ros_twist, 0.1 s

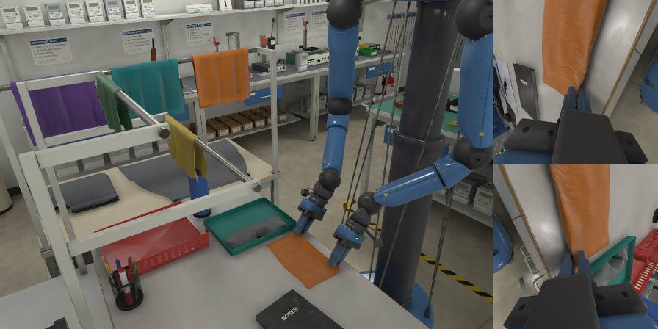R 346 -121 21, 61 -3 -79, 79 -5 61, 13. L 360 65 19, 62 -3 -79, -79 4 -62, 7. Base. Camera 1057 674 834, -48 -76 -45, -83 56 -5

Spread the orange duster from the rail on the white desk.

right_twist: {linear: {x: 0.000, y: 0.000, z: 0.000}, angular: {x: 0.00, y: 0.00, z: 0.00}}
right_gripper: {position: 0.016}
left_twist: {linear: {x: 0.000, y: 0.000, z: 0.000}, angular: {x: 0.00, y: 0.00, z: 0.00}}
left_gripper: {position: 0.015}
cmd_vel: {linear: {x: 0.000, y: 0.000}, angular: {z: 0.00}}
